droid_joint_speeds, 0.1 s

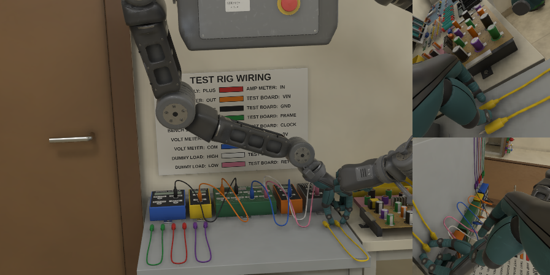R joints -17 69 -90 109 -113 -58 61, 76 -235 135, 87 -1 -50, 0 100 -1, 13, tips 15 27 124, 15 67 126, 6 43 74, -10 40 66. L joints 19 -6 -92 63 20 -33 0, 174 -237 15, 0 0 -100, -9 100 0, 7, tips 15 -31 124, 16 -62 126, 6 -44 74, -10 -40 66. Torso joints 589. Base. Camera -1296 153 610, 97 -3 -23, -4 -100 -4

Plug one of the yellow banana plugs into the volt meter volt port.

[0.00, 0.01, 0.00, 0.00, 0.00, 0.00, 0.00, 0.86, 0.000, 0.000, 0.000, 0.000, 0.000, 0.000, 0.000, 0.000, 0.000, 0.000, 0.000, 0.000, -0.01, 0.00, 0.00, -0.01, 0.00, 0.01, 0.00, 0.93, 0.000, 0.000, 0.000, 0.000, 0.000, 0.000, 0.000, 0.000, 0.000, 0.000, 0.000, 0.000, -0.001, 0.000, 0.000, 0.00]
